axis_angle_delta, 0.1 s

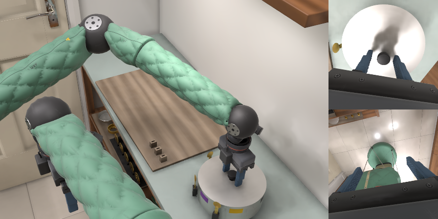R 349 -101 261, 0 0 -100, 0 -100 0, 110. L 816 -128 92, 0 0 -100, 0 -100 0, 52. Base. Camera 283 -725 975, 35 69 -63, 89 -45 1

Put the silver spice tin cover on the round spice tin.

right position: 0.0 0.0 0.0
left position: 0.0 0.0 1.1
base: 0.0 0.0 0.0
